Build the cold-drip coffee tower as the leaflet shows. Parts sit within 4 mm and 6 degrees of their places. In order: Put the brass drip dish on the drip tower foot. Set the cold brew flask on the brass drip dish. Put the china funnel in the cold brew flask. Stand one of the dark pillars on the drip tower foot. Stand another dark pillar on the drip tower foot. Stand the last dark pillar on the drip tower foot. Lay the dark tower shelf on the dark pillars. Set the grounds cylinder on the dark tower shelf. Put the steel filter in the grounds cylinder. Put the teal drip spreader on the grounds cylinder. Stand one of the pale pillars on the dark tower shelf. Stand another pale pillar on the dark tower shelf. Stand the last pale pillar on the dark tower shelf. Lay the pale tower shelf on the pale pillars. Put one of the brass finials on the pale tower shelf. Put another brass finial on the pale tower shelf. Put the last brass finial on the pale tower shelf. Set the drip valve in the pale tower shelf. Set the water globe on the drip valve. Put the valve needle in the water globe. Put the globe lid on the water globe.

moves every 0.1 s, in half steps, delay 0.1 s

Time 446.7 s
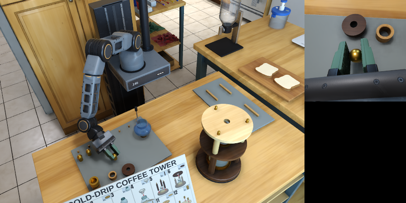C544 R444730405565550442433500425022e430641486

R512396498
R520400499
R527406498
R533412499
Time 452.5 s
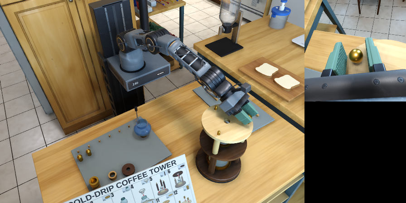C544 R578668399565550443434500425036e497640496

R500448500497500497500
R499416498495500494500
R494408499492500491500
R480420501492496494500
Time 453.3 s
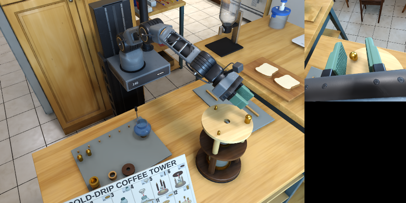C544 R568648400571545445439499421036e490629499

R401550512506482511500
R399552513506480513500
R399552513506482513500
R399552513506482513500
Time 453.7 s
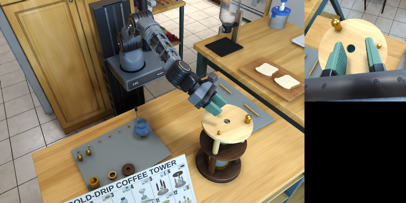C544 R550657402573551455448498415036e479619501

R399552513507482512500
R399552513507480512500
R396554513506480513500
R396554513506482513500
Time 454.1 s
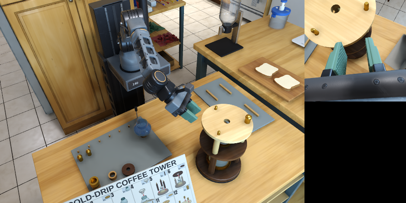C544 R527669405574560468461498408036e470616500

R398552512506482513500
R398554512505482512500
R396552513505482512500
R398552512505482512500
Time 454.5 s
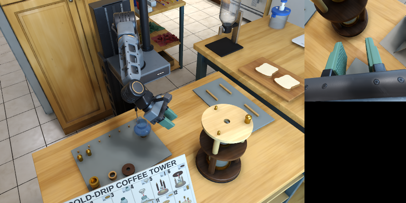C544 R508678407572566478472498404036e462617497

R396550513503482513500
R398552512503482513500
R396552513501482514500
R398552512501482514500
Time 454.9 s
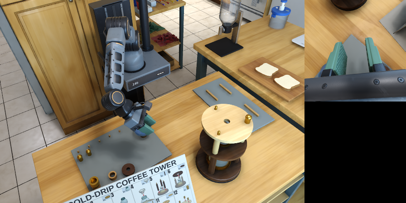C544 R484690411568573490487499401036e454621494

R400550510500482513500
R397550510500482513500
R395552511500482513500
R398550512500482513500
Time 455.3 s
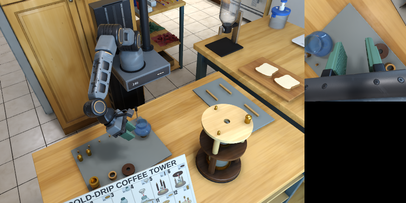C544 R463700413562579499500498400036e445627490

R398550512499482514500
R395550511499482514500
R398550512499482514500
R400550510500482513500
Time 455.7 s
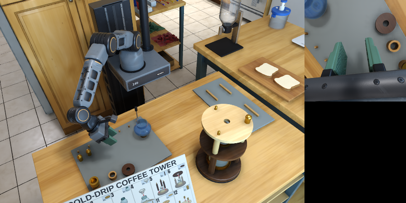C544 R441711415554584506513498401036e436634487

R397550510500482513500
R400550510500484513500
R404548512497484513500
R424538508498486510500
